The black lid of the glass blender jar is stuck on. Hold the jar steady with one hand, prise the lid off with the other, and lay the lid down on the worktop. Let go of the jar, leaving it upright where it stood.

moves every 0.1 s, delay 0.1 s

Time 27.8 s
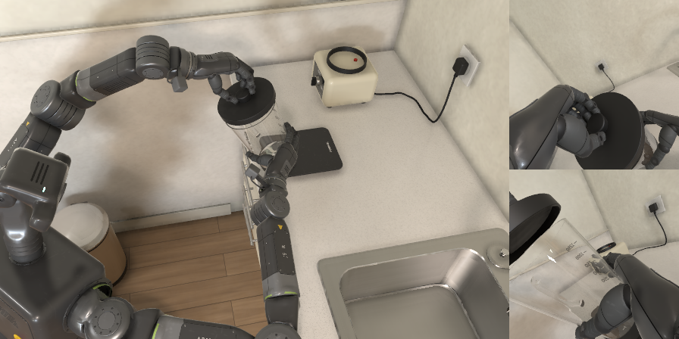C550 R506707443457529585579467551096t511492623i519615617m502614622r486612619l472608600e510713312 L490669445545589505419543460026t515472624i522430626m503432626r488438622l473436609e380676441

Rt506547498 L498499499t503467487m502512495
L498498499t503470488i499522493
Ri500488504r501488503 L496494499t502474491i499519494m501510496e500495496
L493488499t502477493i498517495m501509497e498490494
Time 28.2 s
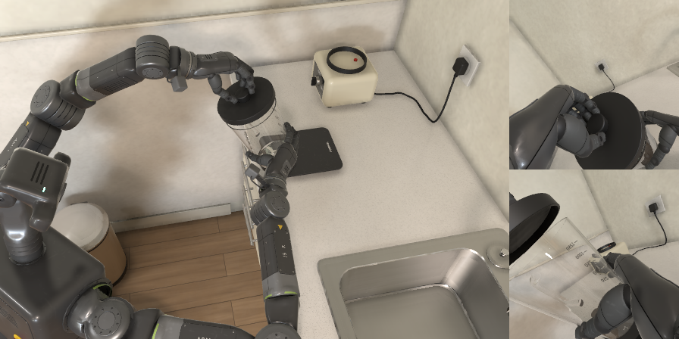C550 R506707443457529585579467551096t512492623i520615617m503613622r486611620l472608600e510713312 L490668445545589505419543460027t514473624i522430626m504432625r488438622l473436609e380675441

L492484499t502480494i497516496m501508497e497489493
L492485499t502481494i498515496e499490493
Rt506548499r501487504 L494490499t502482495m501507497e501495495
hold
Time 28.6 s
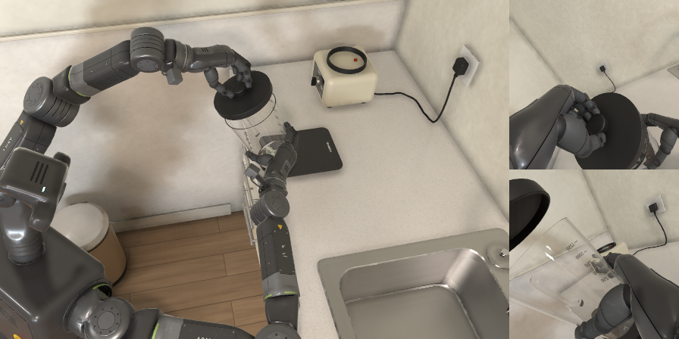C550 R505707442457529585579467551096t512492623i519615617m503613622r486611620l472608600e510713312 L488663445545589505419543460028t514474624i521431626m504432625r488438622l473436609e378672439

Lt502483496i498514497m501506498
Rr501490503
R499496498r501492502 Li498512497
R507496492501503501500
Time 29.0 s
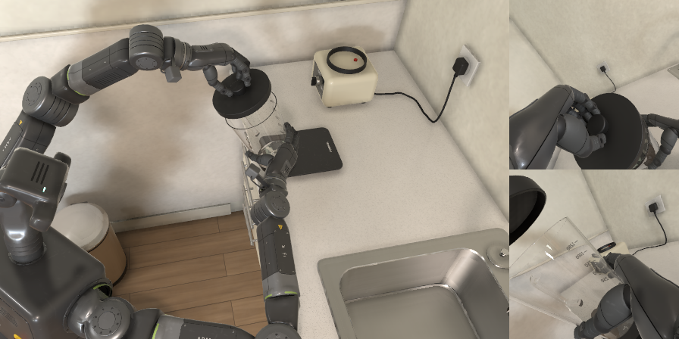C550 R506707443457529585579467551096t513492623i519615617m502613622r486611620l472608600e510713312 L488663445545589505419543460028t514475624i521431626m504433625r488438622l473436609e378671438

R518497486502507503500r501490503 Lt502483495
R529498480503511505500r501488503
R536498475503514506500 L499500498
R541497472504516506500 L502507495500502500500
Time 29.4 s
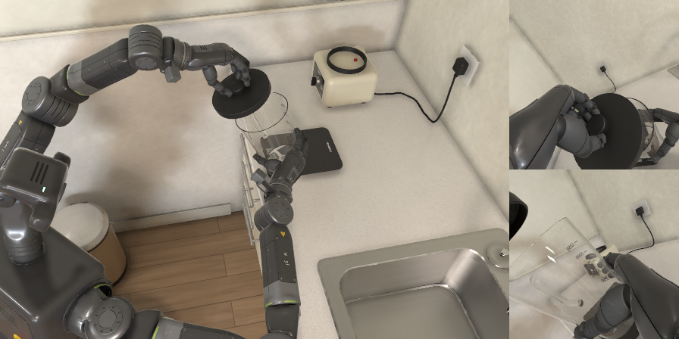C550 R516707437466525591587471541096t513492623i519615617m502613622r486611620l472608600e509717305 L488663445545589505419543460028t514475624i521431626m504433625r488438622l473436609e378671438

R541497472504516506500 L506516490501504501500e505505501
R541497472504516507500 L511526485502506502500e505502498
R542496471504516507500 L515532481503507502500e506498494
R542497472504516507500 L518537478503508503500e510503493
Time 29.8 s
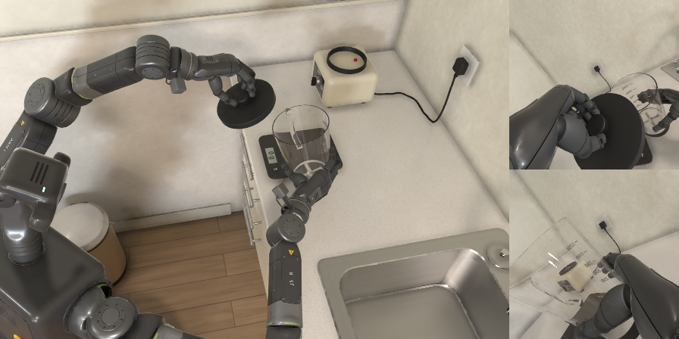C550 R533708427484519597595478520096t513492623i519615617m502613622r486611620l472608600e507719299 L491670441544590504416542465028t514475624i521431626m504433625r488438622l473436609e379672439

R542497472504516507500 L519539477503508503500e516511495
R541497472504516507500r502487504 L518540478503508503500t503483496e519517497
R541497473504516506500 L518540478503509502500e520518496
R540501474504516506500 L519540477502509502500
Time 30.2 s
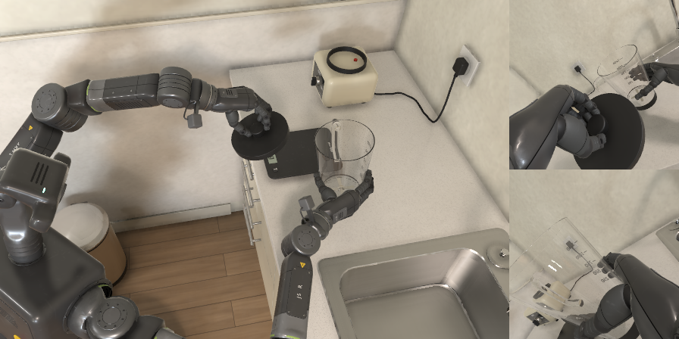C550 R556708413509513599599490493096t513492623i519615617m502613622r486611620l472608600e505719294 L502690431539592503410539479028t514475624i521431626m504433625r488438622l473436609e386677437

R535507477503514506500r501489503 L519539477502508503500
R524515484502510504500r501490503 L518539479503508503500
R512522491502505502500 L517541480503508503500
R501521497 L516540485502506503500
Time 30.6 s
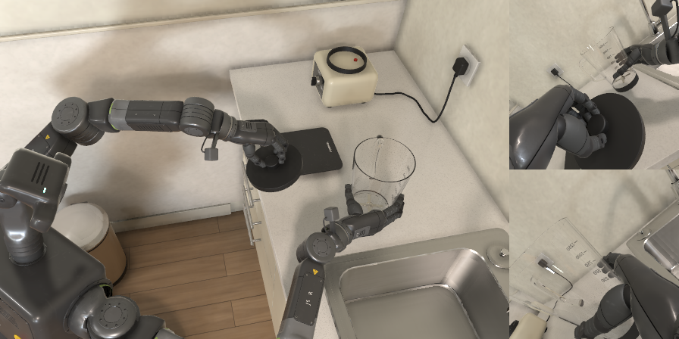C550 R570713405525511596597498475096t513492624i519615617m502613622r486612620l472608600e505720294 L510706422536593501407536490028t515475624i521431626m504433625r488438622l473436609e393685435

R498513499 L515540490501503503500
R497504500500500499500 L511536495501501502500
L508529498500501502500
L505521500
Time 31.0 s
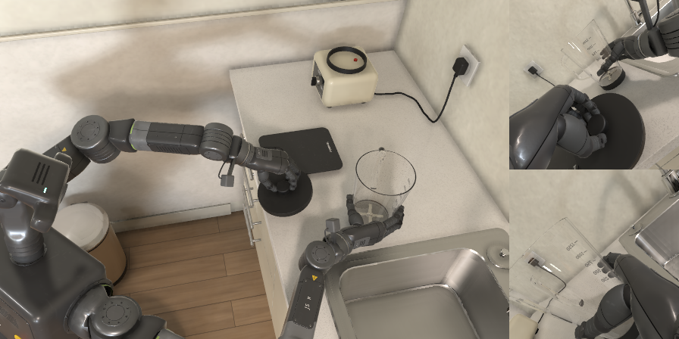C550 R571721404526511596597499474096t513492624i519615617m502614622r486612620l472608600e505721293 L517724418531595501405531497028t515475624i521431626m504433625r488438622l473436609e401695431

L503515499500500501500
L500506499
hold
hold
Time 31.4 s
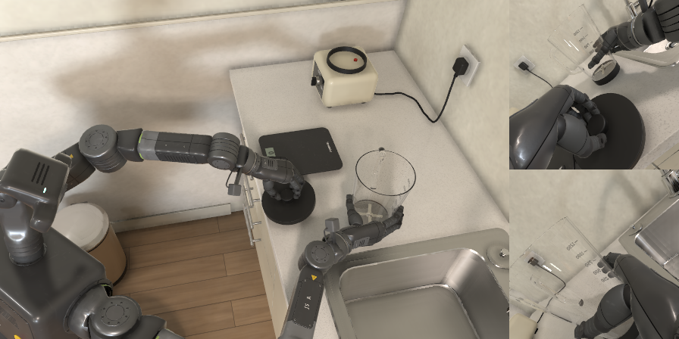C550 R571721405526511596597499474096t513492624i519615617m502614622r486612620l472608600e505721293 L520731418529596501404529497028t515475624i521431626m504433625r488438622l473436609e404700428

hold
hold
L497498500
R498495500
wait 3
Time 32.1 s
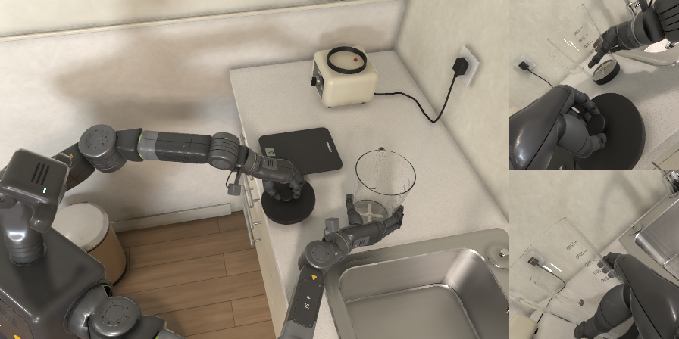C550 R571721405526512596597499474096t513492624i519615617m502614622r486612620l472608600e505721294 L519731418529596501404529497028t515475624i521431626m504433625r488438622l473436609e404700429

L498500500500500499500t501487497i499511497m501503499
L499501499500500498500t500489498i499509497
Rt506547499m502480503r501488503 L500503499t500491498
L501504498500500498500t500492499i499508498m501503499
L501505498500500497500t500493499i499508498
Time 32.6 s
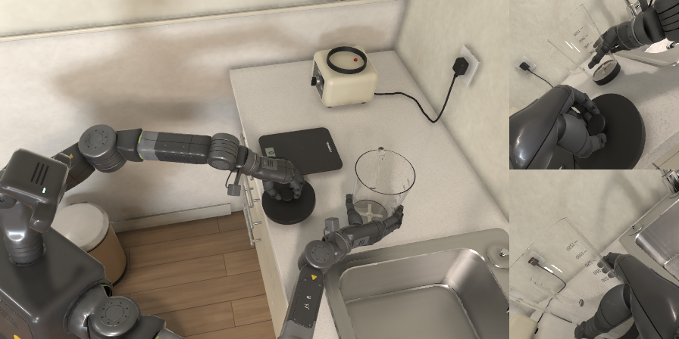C550 R571721405526511596597498474096t513492624i519615617m502613622r486612620l472608600e505721294 L520732418530595501405530497029t515475624i521430626m504432626r488438622l473436609e404701429

Rr501486504 L501506498t501494499i499507498
Lm500504498
R499496500 Lt501496500i499508498
L500504499
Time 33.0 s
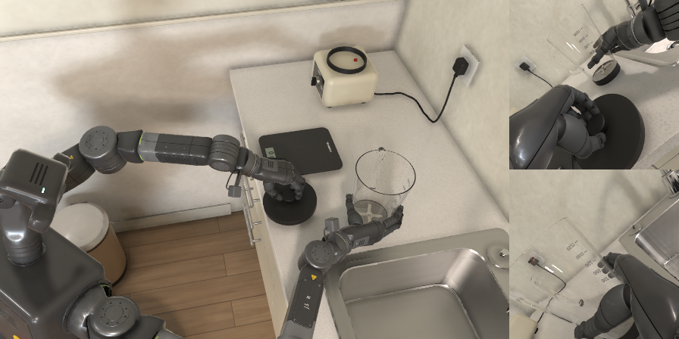C550 R571721405526512596597499474096t513492624i519615617m502613622r485611620l472608600e505721294 L520732418531595501405531497030t514474623i521428626m504430627r488438622l473436609e404701428

Rr502488503 Lt501497500
Li500507499m501504498
R498497499 L499500499t500498500i500501500m500501500
L498496499t500499499i500496500m500497501r500499500l500499500
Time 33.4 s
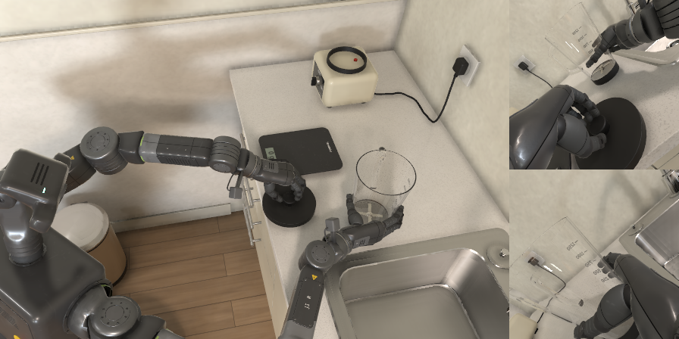C550 R571721405526512596597498475096t514492624i519615617m502613622r486611620l472608600e505721294 L521733418531595500405531497029t515475624i521431625m504432625r488438622l473436609e404702428

R498498499r501487504 Lt500500499i500496500m499496501r500498500l500498500
R498498499 L498496500t500502499i500496500m500496500r500497500l500497500
R498499499 Lt499503500i500496500m500496500r500497500l500497500
Rt504547499r501489503 Lt500506501i500496500m500494500r500490500l500490500
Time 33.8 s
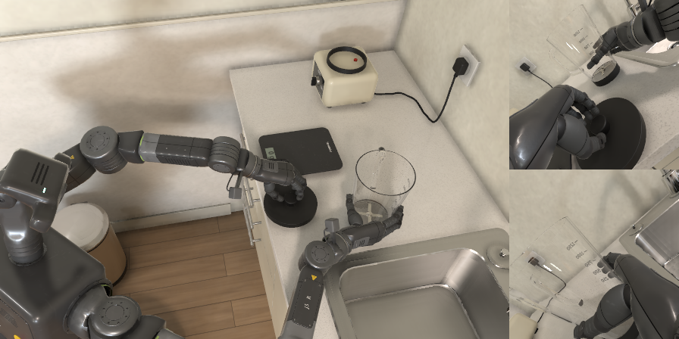C550 R571721405525511596597498475096t514492624i519615617m502613622r486611620l472608600e505721294 L521733418532595501405532497033t515475623i521427626m504428626r488436622l472435609e404702429

Li500498500m500496500r500488500l500488500
hold
Lt500502500m500500499
Lm500501499r500499500
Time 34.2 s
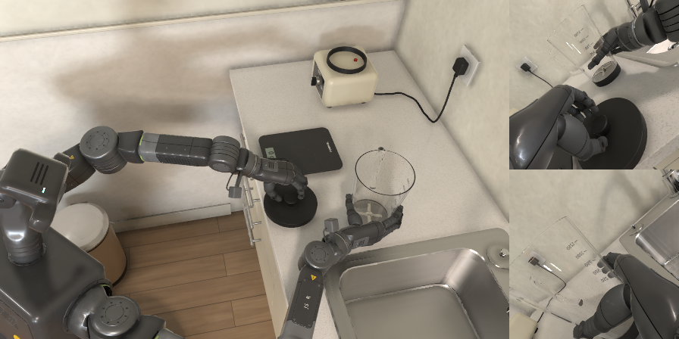C550 R571721405525511596597498475096t515492624i520615617m503613622r486611620l472608600e505721294 L521733418533595501406533497043t515481624i521423626m504423626r488425622l472423610e404702429

hold
Rt502547499m502481503 Li500501500
R499498499
L499499498
hold
L498498499
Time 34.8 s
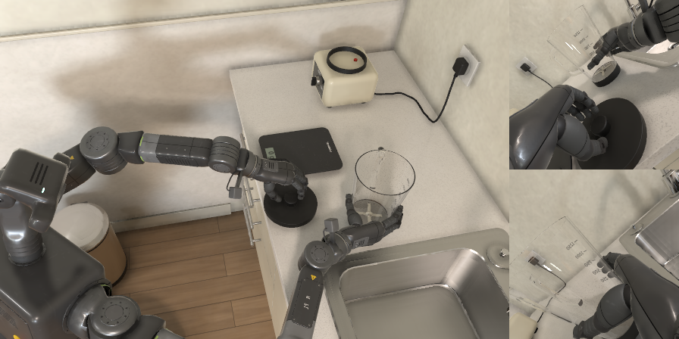C550 R571721405525511596597498475096t515492624i520615617m503613622r487611620l472608600e505721294 L521733417533595501406533497043t514482624i521424626m504424625r488423622l472422609e404702428

hold
hold
R498496499t501547499i500488504
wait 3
R499499499t500528502i500493503m502488502r500493502 L496494499
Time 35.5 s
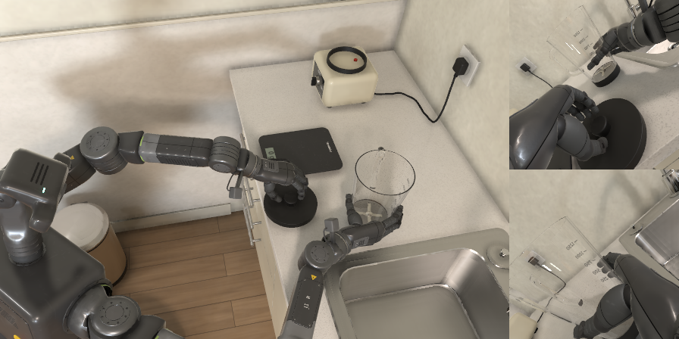C550 R571721405525512596597498475096t514492624i520615617m503613622r486611620l472608600e505721294 L521733417533595501406533497043t514482624i521424626m504424625r488423622l472422609e404702428

R499500499t500505501i500499501m500498501r500499500 L495490499
Rt500499500i500501499m500501499r500501500l500501499 L494487500
Rt500499500i500501499m500502499r500502499l500502499 L493485500
R498499499t500499500i500502498m500502498r500502499l500503498 L492482500500500499500
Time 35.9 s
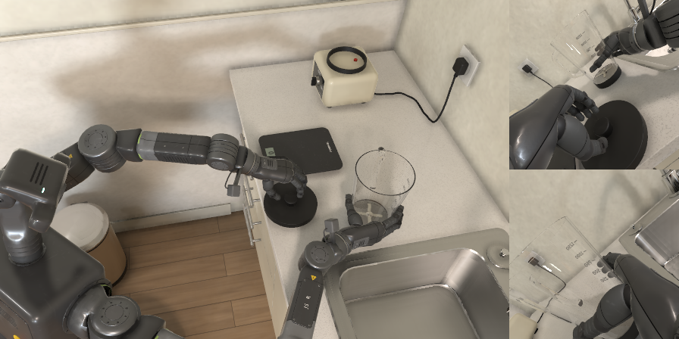C550 R571721405526511596597498474096t515490623i520616617m503614622r487612619l472608600e505721294 L520729417533594501406533497043t514482624i521424626m504424625r488423622l472422609e403700429

Rt500499500i500503498m500503498r500503498l500504497 L490479499
Rt500493497i500509493m500506495r500506495l500506495 L487477499500500499500
R498498499t500486493i500510493m501511491r501510492l500506495 L485477499500500499500
R497497495t500480489i500509494m501512490r501513490l499509491 L483477499500500498500
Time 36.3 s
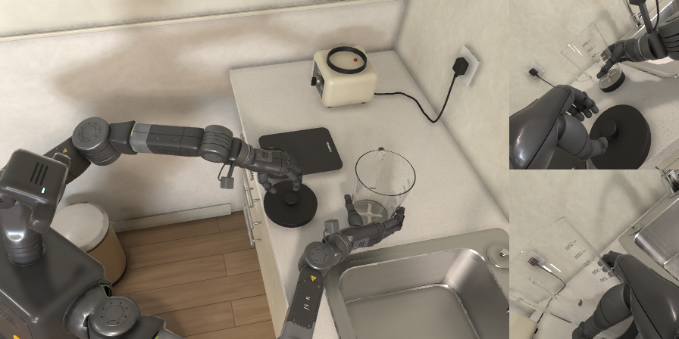C550 R571722404526511596597498474096t515485622i520622612m503619618r487617616l472612597e505721293 L516720417534594501406534497043t514482624i521424626m504424625r488423622l472422609e399694433

R495497490t499481486m501509492r501509492l497511488 L481478499500500498500e485484510
R493496482499500500500t497488490r500508493 L481479500500500498500
R492494474t500495494l498506493 L482480499500500498500
R490492468498500501500t501499497i501501499 L483483499500500498500
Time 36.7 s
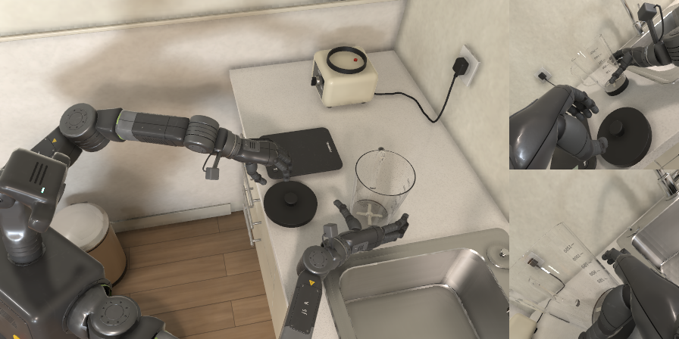C550 R570721400526511596597498474096t514465609i521629608m504630609r487628607l471621588e503720289 L510712417537593501407537497043t514482624i521424626m504424625r488423622l472422609e394689436

R488489463497500501500l499503496 L484484500500500498500
R488486463496500501500 L486486500500500498500
R489484467496500502500 L488487500
R491485474496500502500 L490489499500500499500
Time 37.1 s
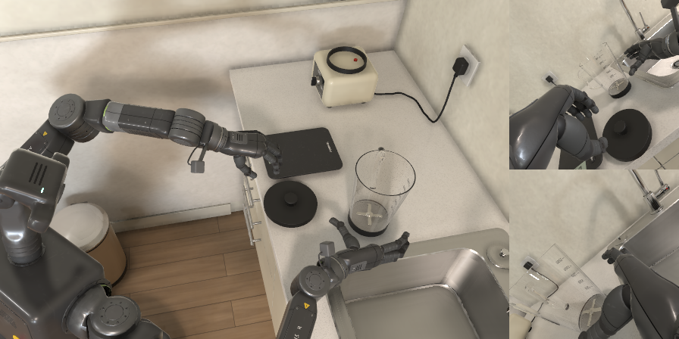C550 R566717385526516595596499474096t515464606i521630607m504630608r487631604l470623586e495715276 L504706417540592501408540497043t514482624i521424626m504424625r488423622l472422609e388685440

R493487477496500501500 L491491500
R494489482497500501500 L492493500500500499500
R495492488498500501500 L493494500
R496495494 L496495499
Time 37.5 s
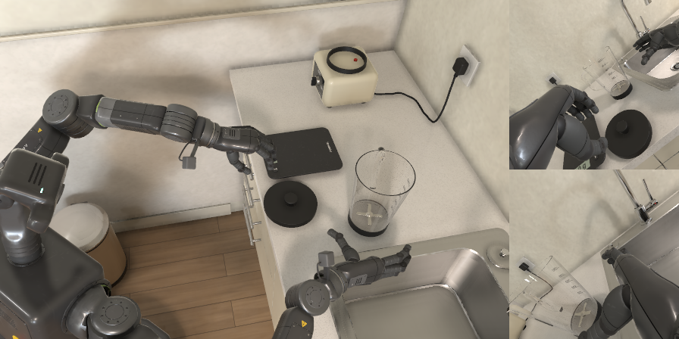C550 R563713375526521594596500474096t515464606i521630607m504630608r487631604l470623586e489712269 L500702417541591501409541497043t514482624i521424626m504424625r488423622l472422609e385683442

R498497498
hold
hold
L498499500
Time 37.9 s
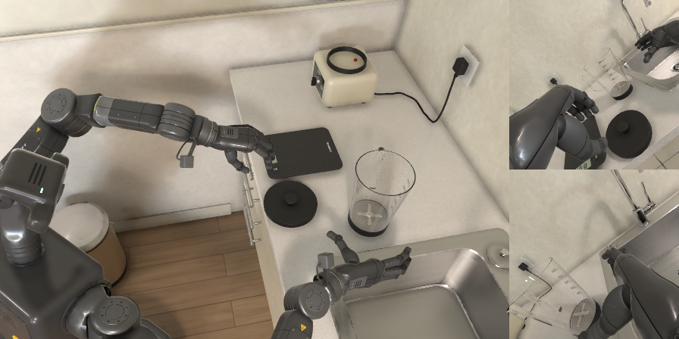C550 R563712373526522594597500474096t515464606i521630607m504630608r487631604l470623586e488711268 L500701417541591501409541497043t514482624i521424626m504424625r488423622l472422609e384683442

hold
hold
L498499500
hold
